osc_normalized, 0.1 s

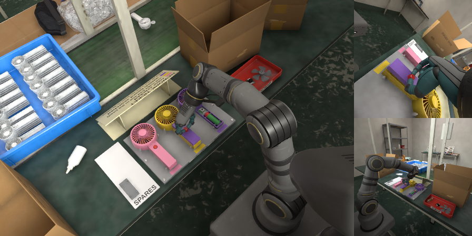R 435 38 55, 0 5 -100, 0 100 5, 4, tips 14 26 90, 16 49 91, 6 37 55. Base. Camera -3 350 922, 47 -31 -83, -66 -74 -10

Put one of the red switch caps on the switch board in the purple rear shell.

[0.023, -0.085, 0.016, 0.000, 0.000, 0.000, 1.00, 0.000, 0.000, 0.000, 0.000, 0.000, 0.000, 0.000, 0.000, 0.000, 0.000, 0.000, 0.000]
